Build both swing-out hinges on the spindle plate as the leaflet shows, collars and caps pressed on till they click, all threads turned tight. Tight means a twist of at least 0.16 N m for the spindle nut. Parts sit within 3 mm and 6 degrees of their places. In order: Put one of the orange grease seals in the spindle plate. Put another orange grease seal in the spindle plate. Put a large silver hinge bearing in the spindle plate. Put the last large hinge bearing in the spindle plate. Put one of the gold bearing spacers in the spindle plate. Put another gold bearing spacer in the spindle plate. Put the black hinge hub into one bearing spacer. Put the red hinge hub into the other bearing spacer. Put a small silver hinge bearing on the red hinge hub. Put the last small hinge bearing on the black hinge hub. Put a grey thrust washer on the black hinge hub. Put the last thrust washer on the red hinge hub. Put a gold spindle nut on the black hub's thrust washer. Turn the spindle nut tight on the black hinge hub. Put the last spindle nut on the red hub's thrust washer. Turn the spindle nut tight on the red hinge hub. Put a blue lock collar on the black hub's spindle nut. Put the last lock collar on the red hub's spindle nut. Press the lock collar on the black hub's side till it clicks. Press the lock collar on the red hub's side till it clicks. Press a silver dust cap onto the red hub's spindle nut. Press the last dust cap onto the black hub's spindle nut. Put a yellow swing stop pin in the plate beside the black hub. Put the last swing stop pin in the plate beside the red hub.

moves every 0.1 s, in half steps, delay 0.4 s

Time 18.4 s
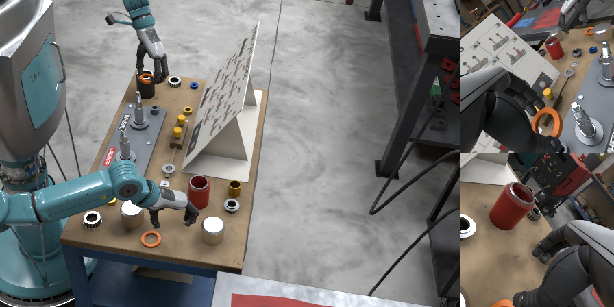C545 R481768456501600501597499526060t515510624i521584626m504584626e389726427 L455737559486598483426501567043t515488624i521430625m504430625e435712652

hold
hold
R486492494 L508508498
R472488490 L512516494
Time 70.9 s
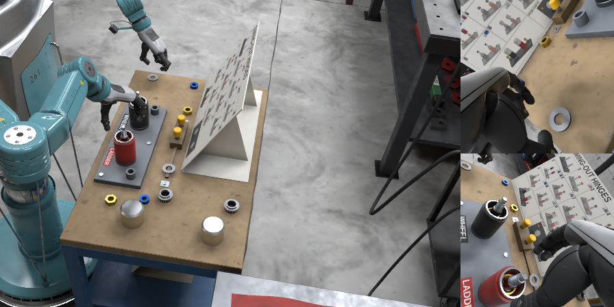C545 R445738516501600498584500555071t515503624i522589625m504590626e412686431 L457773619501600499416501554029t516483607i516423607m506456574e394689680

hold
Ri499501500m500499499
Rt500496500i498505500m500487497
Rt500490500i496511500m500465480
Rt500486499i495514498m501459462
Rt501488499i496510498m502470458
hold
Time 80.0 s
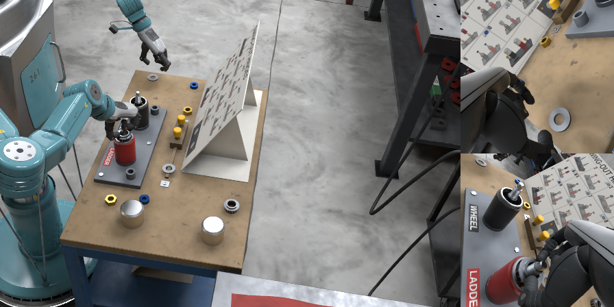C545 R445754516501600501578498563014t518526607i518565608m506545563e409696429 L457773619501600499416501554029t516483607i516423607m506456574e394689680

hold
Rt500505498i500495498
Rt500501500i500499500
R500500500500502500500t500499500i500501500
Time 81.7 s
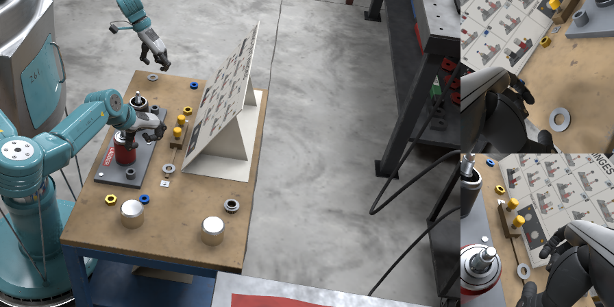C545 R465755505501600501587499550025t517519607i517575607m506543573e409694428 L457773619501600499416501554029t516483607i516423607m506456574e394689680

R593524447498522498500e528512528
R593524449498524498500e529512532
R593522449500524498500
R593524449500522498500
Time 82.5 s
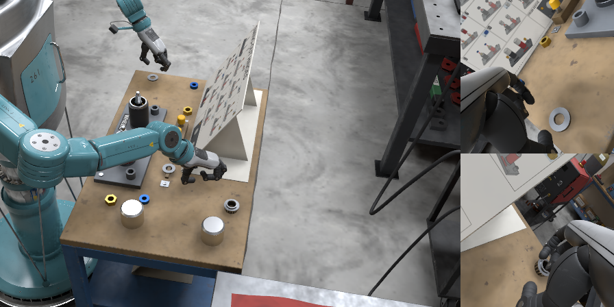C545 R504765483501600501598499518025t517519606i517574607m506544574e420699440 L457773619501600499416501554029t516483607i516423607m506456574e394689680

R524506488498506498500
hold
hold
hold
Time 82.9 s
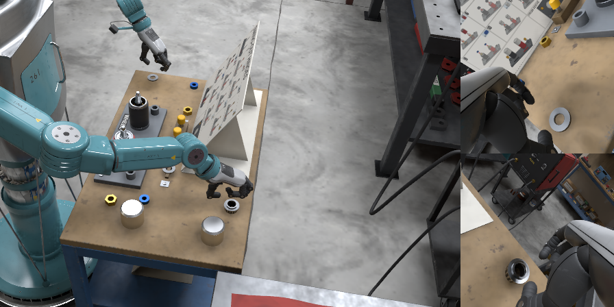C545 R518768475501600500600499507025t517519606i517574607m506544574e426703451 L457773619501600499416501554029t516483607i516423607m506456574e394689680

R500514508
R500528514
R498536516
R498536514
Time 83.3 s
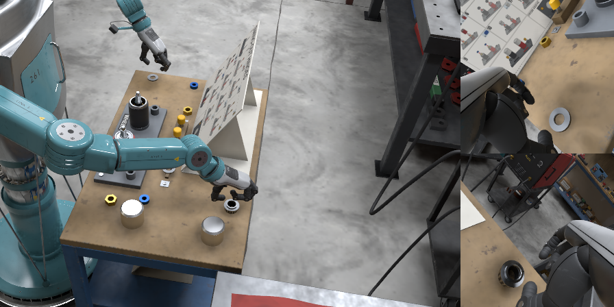C545 R519768474502600500600498506025t517519606i517574607m506544574e427703452 L457773619501600499416501554029t516483607i516423607m506456574e394689680

R500530506
R500520502
R500510500
hold
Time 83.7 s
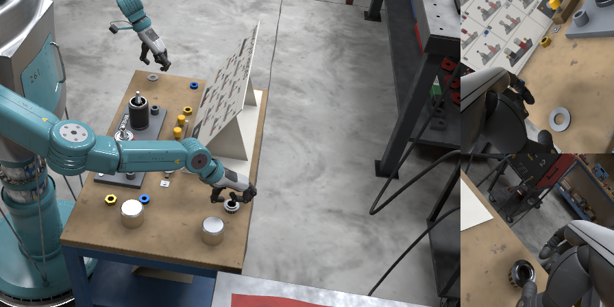C545 R519775477502600500600498506025t517519606i517574607m506544574e427707455 L457773619501600499416501554029t516483607i516423607m506456574e394689680

hold
hold
Rt500505500i500495500
hold
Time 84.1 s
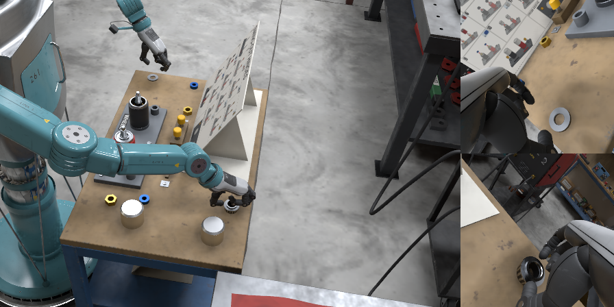C545 R519778477502600500600498506025t517519606i517574607m506544574e428708456 L457773619501600499416501554029t516483607i516423607m506456574e394689680

Ri500495500
Ri500495500
Rt500502500i500495500
Rt501502500i501495500
Rt501503500i500501500
hold
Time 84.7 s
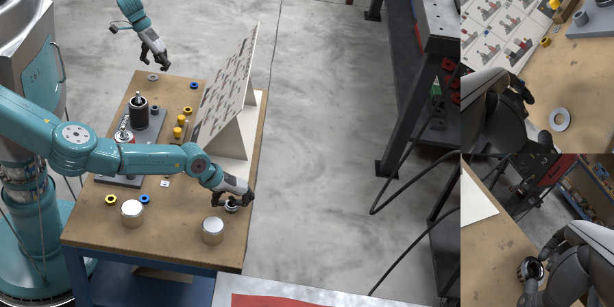C545 R519778477502600500600498506018t517523607i517569607m506544574e428708456 L457773619501600499416501554029t516483607i516423607m506456574e394689680

Rt500502499i500497499
Rt500502499i501495499m500500498
Rm500500497
Rt500503499i501495499m500500497
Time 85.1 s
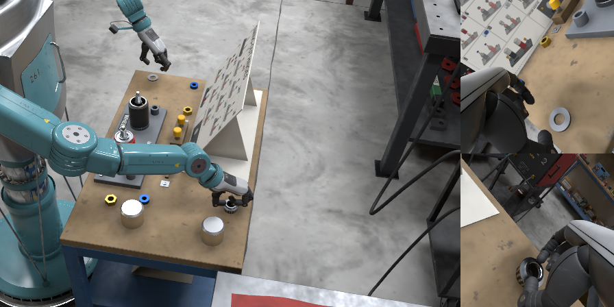C545 R519777477502600500600498506014t517526607i518566608m506544574e427708456 L457773619501600499416501554029t516483607i516423607m506456574e394689680

Rt500504498i501494498m500500497
Rt500505498m500500497
Ri501493498m500500497
R498498502e502490500
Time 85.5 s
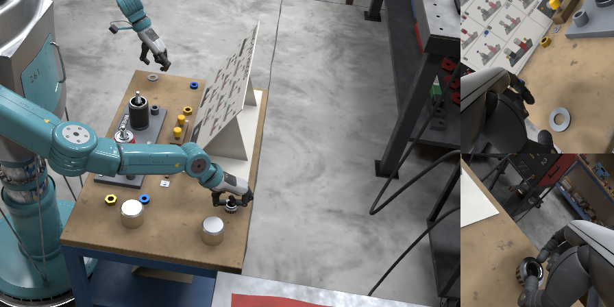C545 R519777477502600500600498506014t517526607i518566608m506544572e428708456 L457773619501600499416501554029t516483607i516423607m506456574e394689680

R492478504t500507497i501492497m500500497
R482458510
R454452525t500509496i501490495m500500497
R425456541
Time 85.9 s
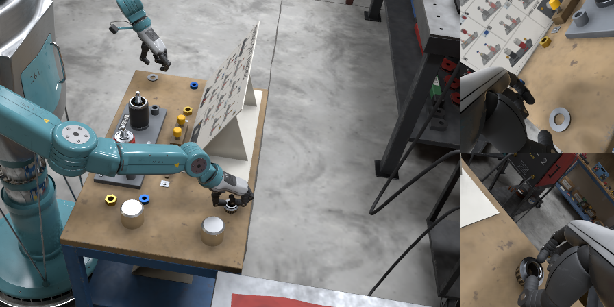C545 R519777477502600500600498506013t517526607i518566608m506544568e428707456 L457773619501600499416501554029t516483607i516423607m506456574e394689680

R409458549
R405460551t501509496i502489495m500501498
R407460555e479472466
R411460559
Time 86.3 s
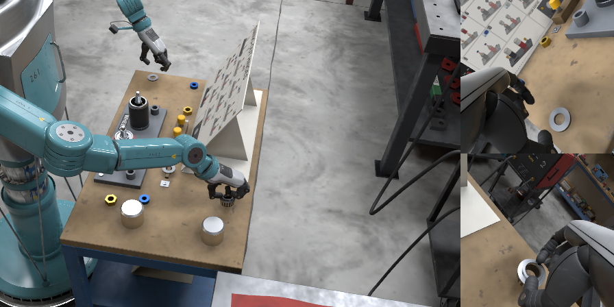C545 R512770481502600500600498506013t517526607i517565608m506544565e423701446 L457773619501600499416501554029t516483607i516423607m506456574e394689680

R417458565
R421458569
R425460577
R431458583
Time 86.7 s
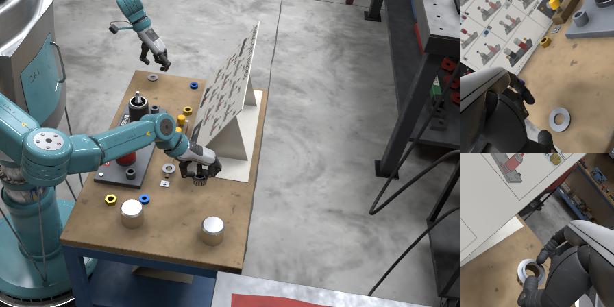C545 R493761492503600500600497505014t518526607i517565608m506545563e418696437 L457773619501600499416501554029t516483607i516423607m506456574e394689680

R437458587e535480547
R443460589e541476559
R447462593e543478569
R448460595e543482579
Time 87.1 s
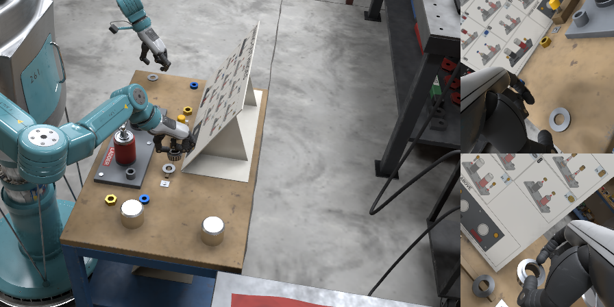C545 R476753507503600500600497505014t518526607i517565608m506545563e420694440 L457773619501600499416501554029t516483607i516423607m506456574e394689680

R450460595e539480583
R450462595e535480591
R453462593e529480594
R455472587e523486592
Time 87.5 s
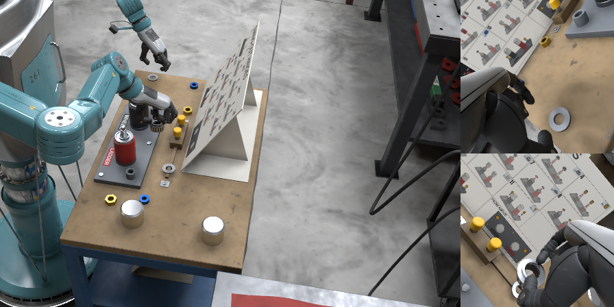C545 R464745526502600500600498505014t518526607i517565608m506545563e429689454 L457773619501600499416501554029t516483607i516423607m506456574e394689680

R467498563e513500572
R481524538e507514542
R492524514
hold
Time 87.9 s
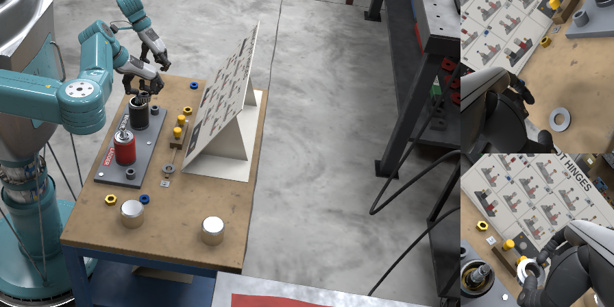C545 R454737545502600500600498506014t518526607i517565608m506545563e435685473 L457773619501600499416501554029t516483607i516423607m506456574e394689680

R500500500
Rt499510496
hold
R502500500504500500500 L498508496
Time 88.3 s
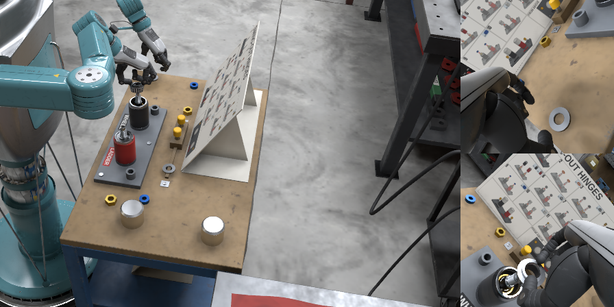C545 R450740552502600500600498505014t518526607i517565608m506545563e436687478 L457773619501600499416501554029t516483607i516423607m506456574e394689680

R502500498510500500500 L494522492
R502502498518500502500 L490534488
R502506496528500502500 L492538488
R502508496532500503500 L494534492
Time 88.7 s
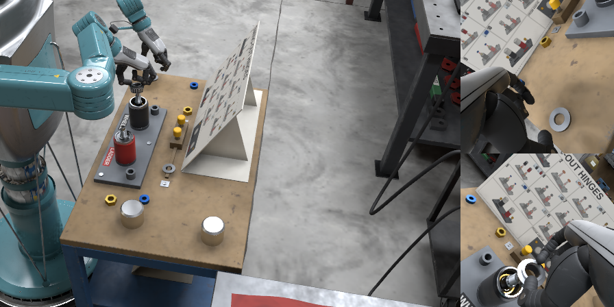C545 R451740552502600501600498506014t518526608i517565608m506545563e436688478 L457773619501600499416501554029t516483607i516423607m506456574e394690680

R502510496532500503500 L496524496
R500518498524500500500 L500514498
R500532498512500500500 L500506500
R500544500e494526494
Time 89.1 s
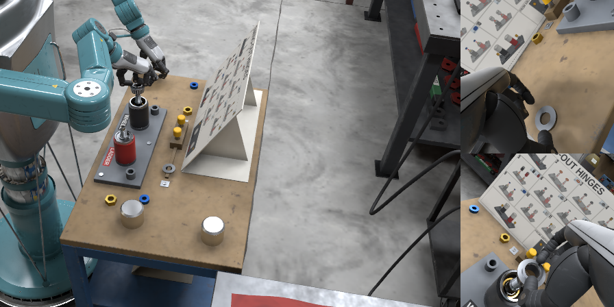C545 R451741552500598518600499505014t517526608i517565608m506545563e435693469 L455780616501600499416501554029t516483607i516423607m506456574e397694679

R502552500e496524500
R500548500e496524502
R500536500e496522502
R502520500e498512500
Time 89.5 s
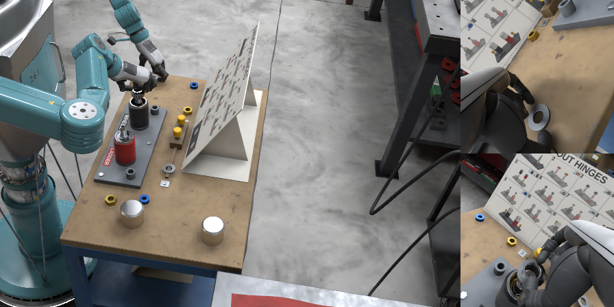C545 R451747553500596529600499505014t517526608i517565608m506545563e432700464 L455782616501600499416501554029t516483607i516423607m506456574e398695679

R500508500
hold
hold
R500502500t500507497i502492497 Lt501498500i500503500
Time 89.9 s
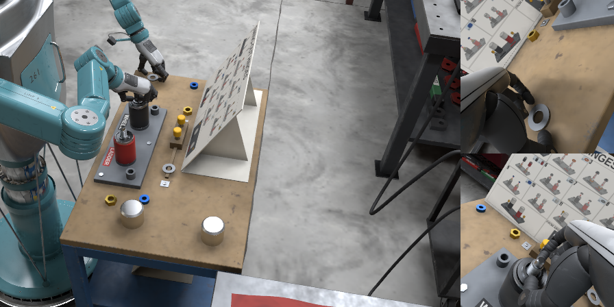C545 R451755553500596529600499505014t517526608i517565608m506545563e432704464 L455782616501600500416501554029t516483607i516423607m506456574e398695679

Rt500502499i501497499 Lt501495500i500505500
R500502500500498500500t500499500i500501500
Lt501496500i501505500
Rt499497500i499502500 Lt500497500i500505500
R502498500t499496500i499503500
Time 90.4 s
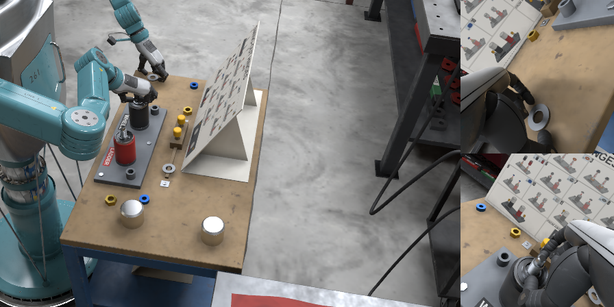C545 R451755553500596529600499505014t518526607i518565609m506545563e432704464 L455782616501600500416501554026t516482606i516425607m506456574e398695679

R502486498500494498500t499493501i499507500m500500502 Li500505500
R506474494498488498500t498490500i499511499m500499506 Lt500502500i500501500
R512478484498478498500t499494500 Lt500500499i500502499m500500498
R518490472496470496500t500497499m500500506 Lt500499499i500502499m500500497
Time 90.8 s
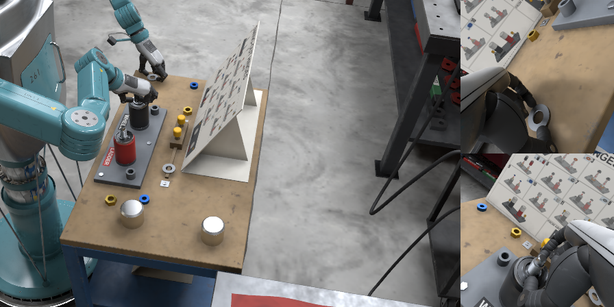C545 R451755553499596529600499506017t517524607i517567609m506545563e432704464 L455782616501600499416501554019t516478606i517431607m506456574e398695679

R523498468496464494500i500501500m500500506 Lt500496499i500504499m500500497
R522502470496462494500e481476452 Lm500500497
R520506472496462496500m500500503e483474460 Lm500500497
R518506472496464496500e483474464 Lm500500497
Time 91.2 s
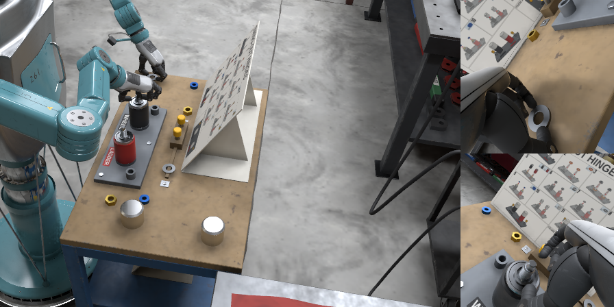C545 R453751549498596527598497521030t516516607i516578608m506544569e430700457 L455782616501600499416501554019t516479606i517432607m506456572e398695679

R518506470498464494500m500500501e483478468 Li501504499m500500497
R520506470498464494500e486472474
R520506472496462496500e490468482 Lm500500497
R520504472496462496500e494464492
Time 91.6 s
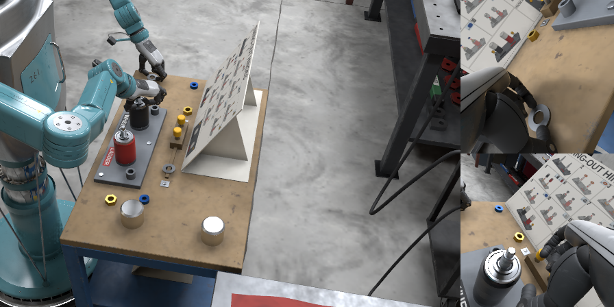C545 R457752543494597523588494547030t516516607i516577608m506544574e426695449 L455782616501600499416501554018t516477607i517432607m506456569e398695679

R518504472496462494500
R518506472496464494500 L500504500502500502500m500499498
R520506472496464494500
R522506472496462494500
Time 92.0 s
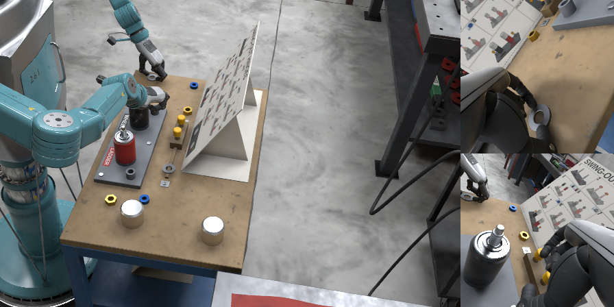C545 R461753537492598519572492569030t516516607i516577608m506544574e424689445 L455782616501600499416501554018t517477607i518432607m506456565e398695679

R520506472496462494500
R518506472496462494500
R516506472496462494500
R518506472496462494500
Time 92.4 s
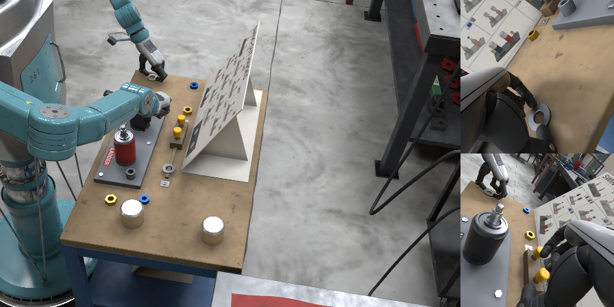C545 R466754531493599514552492585030t516516607i516577608m506544574e423687444 L455782616501600500416500554019t517477607i518431607m506455563e398695679

R518506474496462494500
R518506472496462494500e512514518
R523510466494462494500
R529516458494462494500
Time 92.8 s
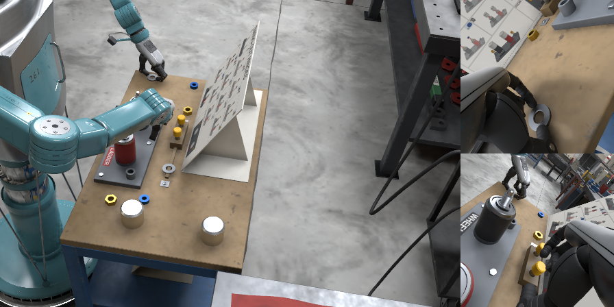C545 R469756525493599510526492596030t516516607i516577608m506544574e423695444 L455782616501600500416500554019t517477607i518431607m506455563e398695679

R527526460496462496500
R523532466496464494500
R518542474496464494500
R512546482494466494500
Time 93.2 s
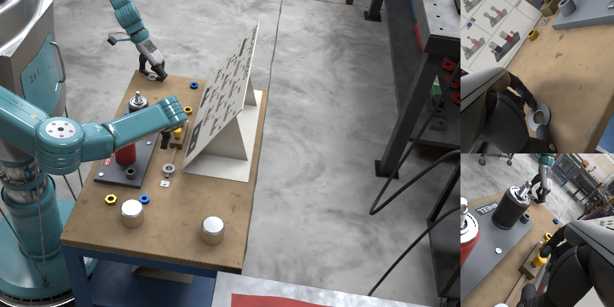C545 R474758517496600505499495600030t516516607i516577608m506544574e425698448 L455782616501600500416500554019t517477607i518431607m506455563e398695679

R506544492496472496500
R504536496496480496500
R502522498498490498500
R500508500
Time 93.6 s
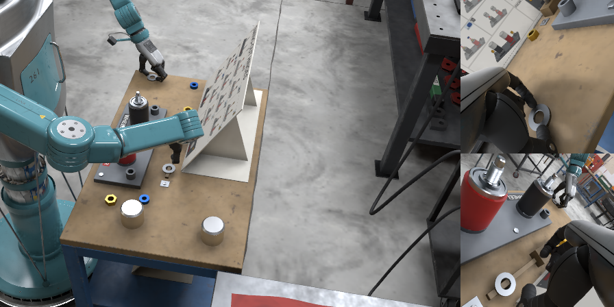C545 R478766511498600502473497596030t516516607i516577608m506544574e428704456 L455782616501600500416500554019t517477607i518431607m506455563e398695679

hold
hold
hold
L500494500
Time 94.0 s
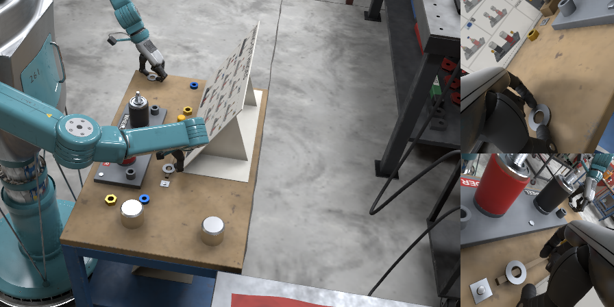C545 R478771511500600501464499593030t516516607i516577608m506544574e429706459 L455782616501600500416500554019t517477607i518431607m506455563e398695679

L500484500
L500466496
L500448488500504500500
L499434464500508500500
L497430438498510500500
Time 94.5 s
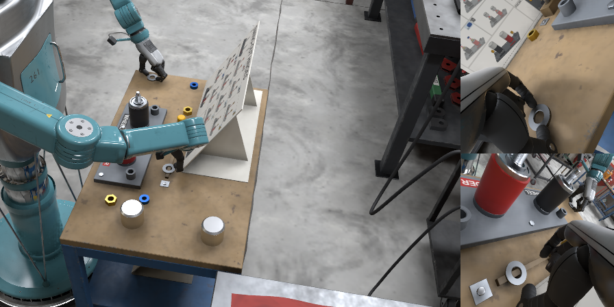C545 R478771511500600501464499593030t516516607i516577608m506544574e429706459 L455781616500600500416500554018t517477606i517431608m506455563e397694679

L501434416498514500500
L509442406500518500500t501498499i500505499
L516446402500520500500
L516446400500520500500e585550459
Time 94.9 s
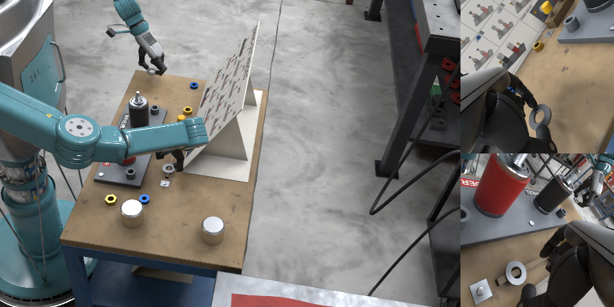C545 R478771511500600501464499593030t516516607i516577608m506544574e429706459 L455770611500600500418500557018t517476606i517431608m506455563e397692679

L508448398500518500500e591542449
L498448398500518500500
L488448400500518500500
L480448402498518500500
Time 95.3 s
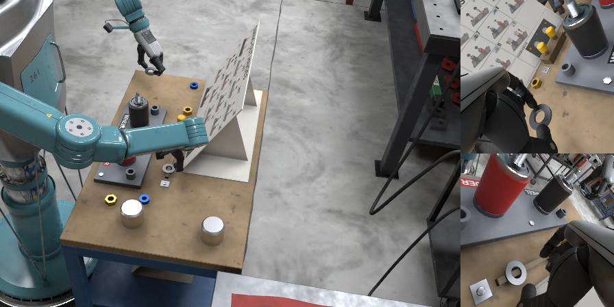C545 R478771511500600501464499593030t516516607i516577608m506544574e429706459 L457758592500600499426501567018t517476607i517431608m506455563e411702673

L474450404498518500500
L471458412500516500500
L479488436500514500500
L491518460500510500500
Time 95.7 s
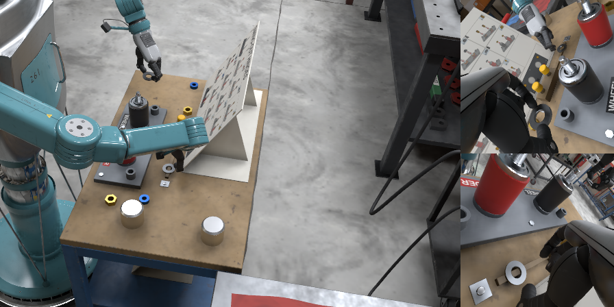C545 R478771511500600501464499593030t516516607i516577608m506544574e429706459 L456747571500600500436500576018t518476607i517431608m506455563e430709659

L498522482
hold
L500502500498500500500
hold
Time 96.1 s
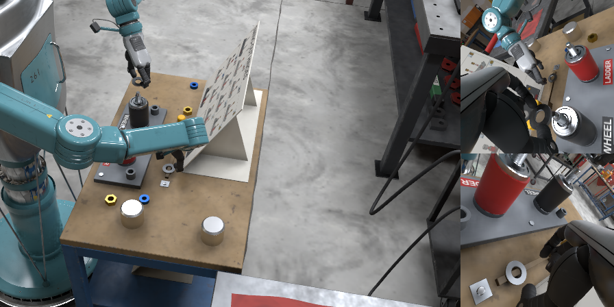C545 R478771511500600501464499593030t516516607i516577608m506544574e429706459 L451741554500600500444500583018t518476607i517431608m506455563e440711645

hold
R496514498 L500508502
R490528496500498500500 L502518502
R488536496e496512498 L502526502
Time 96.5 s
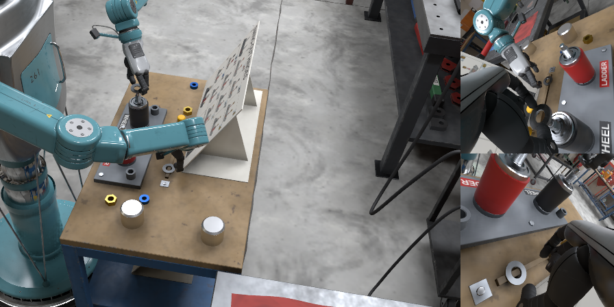C545 R478771511500600501464499593030t516516607i516577608m506544574e429706459 L451743553500600499445501584018t518476607i517431608m506455563e440712645

R490536496 L500528502
R494528496 L500532502
R498520498 L500534500
L500528500
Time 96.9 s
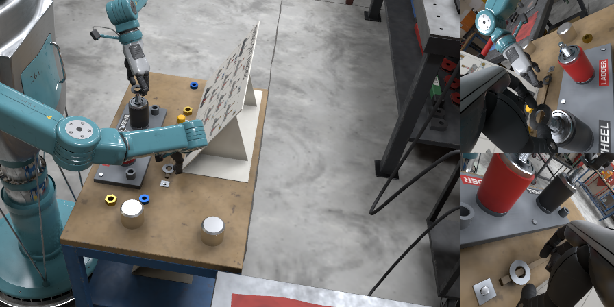C545 R477775511499600501464499593030t516516607i516577608m506544574e429708459 L451746553500600499445501584018t518476607i517431608m506455563e439714646

L500518500t499499499
L500510500t499501499i501503498m500500502
R500500500 Lm500501503
Lt499500500m500501503
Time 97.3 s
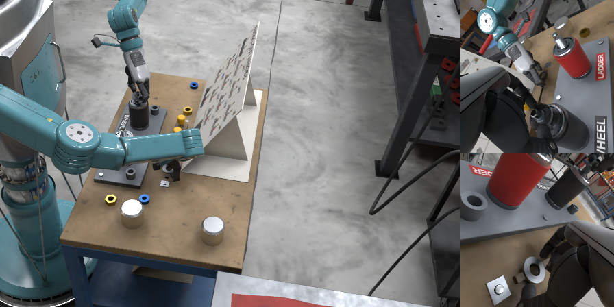C545 R476780510500600501463499593030t516516607i516577608m506544574e428710459 L451752553500600499445501584018t518476606i517431608m506455563e437717647

Lm500501503
Lm500500502
Rt500505500i500495500 Li500501500m500500501
Lt500500499i500501500m500500499
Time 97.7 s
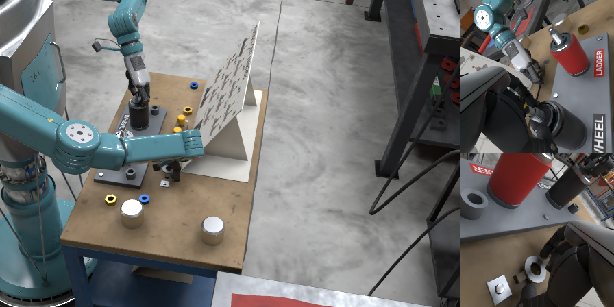C545 R476780510500600501463499593030t516516607i516577608m506544574e428710459 L451754553500600499445501584019t517478606i517432608m506456565e437718647

Ri500495500 Lt500501499i500499500
Rt501503500i501495500 L500500500500502500500t500503500i500498500
Ri501495500 Lt500504500i500497499
Rt500502500i500495500 Li500497500
